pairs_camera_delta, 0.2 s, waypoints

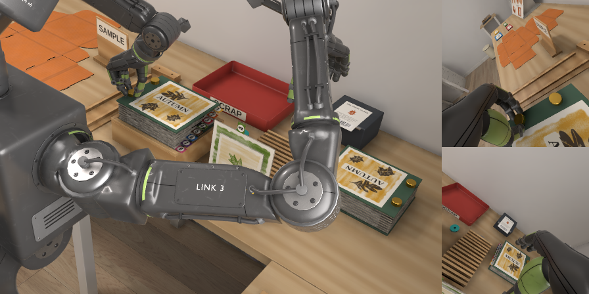R 164 -118 1026, -8 78 62, 60 -46 65, 96, tips 15 -12 123, 21 106 124, 4 106 125, -13 107 122, -28 104 102. L -214 -135 1314, -6 78 62, 82 39 -41, 13, tips 14 -32 124, 24 -61 125, 6 -58 124, -10 -42 56, -22 -42 51. Base. Camera 1632, 7 -78 -62

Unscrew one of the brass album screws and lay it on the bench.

R: position x=+0 y=+0 z=+0 rotation rx=-0.1 ry=+0.0 rz=+0.0 | L: position x=+0 y=+1 z=+1 rotation rx=+0.0 ry=-5.0 rz=-3.4 grip=-13 thumb thumb_x=+5 thumb_y=-12 thumb_z=-4 index index_x=-1 index_y=+6 index_z=-2 middle middle_x=+1 middle_y=+3 middle_z=-1 ring ring_x=+0 ring_y=-1 ring_z=+0 little little_x=+0 little_y=+0 little_z=+0 | base forward=+0 left=+0 turn_left=+0.0
